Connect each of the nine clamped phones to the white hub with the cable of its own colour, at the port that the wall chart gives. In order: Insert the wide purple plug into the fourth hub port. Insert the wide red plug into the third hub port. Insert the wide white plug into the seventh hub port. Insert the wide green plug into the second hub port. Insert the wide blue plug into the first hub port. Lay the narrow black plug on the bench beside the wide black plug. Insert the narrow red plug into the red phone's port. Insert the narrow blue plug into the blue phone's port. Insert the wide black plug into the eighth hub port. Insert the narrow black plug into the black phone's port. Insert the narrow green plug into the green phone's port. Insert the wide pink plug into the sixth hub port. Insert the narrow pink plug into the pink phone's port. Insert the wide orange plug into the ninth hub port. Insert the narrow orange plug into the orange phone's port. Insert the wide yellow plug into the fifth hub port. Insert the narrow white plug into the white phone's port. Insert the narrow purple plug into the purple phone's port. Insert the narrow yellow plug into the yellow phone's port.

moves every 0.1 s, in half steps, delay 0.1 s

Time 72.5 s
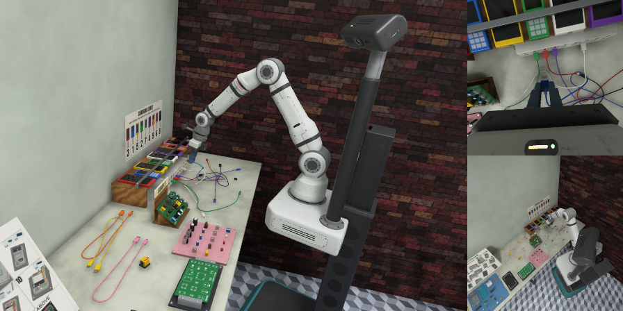C523 R465662590479597506522499597015e538539562

R452612464498488501500
R448612496498496501500
R448596506
R454566508
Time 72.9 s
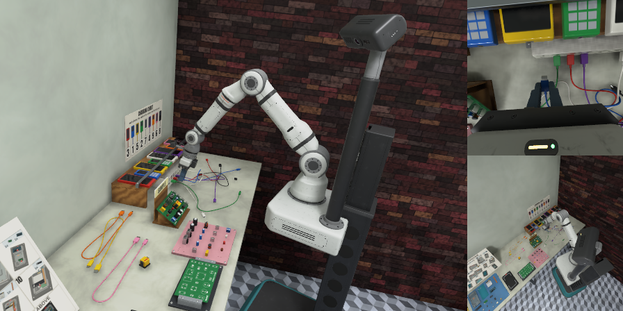C523 R455683585479598504516499599015e523554564

R463542509
R477518507
hold
hold
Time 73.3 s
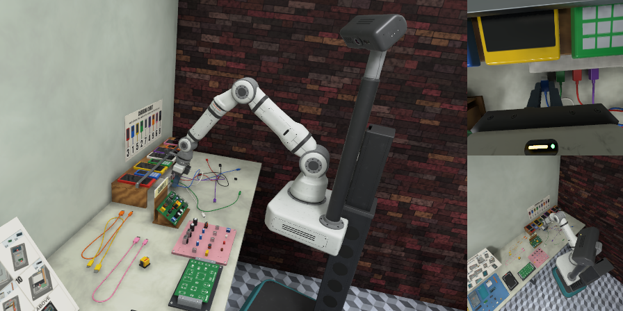C523 R449689587478598504516499599015e518560565

hold
hold
R496496500
R490494502498500501500
R487496501
